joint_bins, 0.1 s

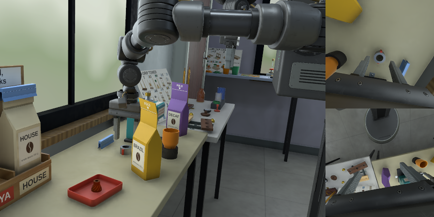R joints 121 15 -81 144 -74 30 -135, 299 -104 306, 0 0 -100, 0 100 0, 110. L joints 91 23 -111 82 -70 3 60, 578 210 56, 0 0 -100, 100 0 0, 56. Torso joints 702. Base. Camera 190 1073 364, 29 -93 -21, -95 -31 7

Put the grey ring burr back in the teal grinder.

128 128 128 128 128 128 128 255 127 128 128 128 129 127 128 129 128 128 128 128
